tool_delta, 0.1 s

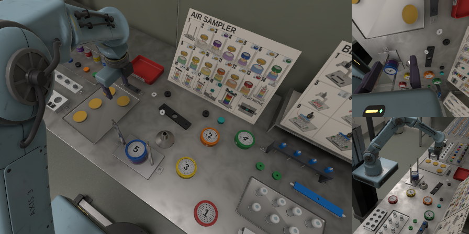R -155 487 428, 0 100 0, 55 0 84, 64. Base. Camera 664, 3 86 52, 100 -4 0

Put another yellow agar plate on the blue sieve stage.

R532523541500500500500 B500500500
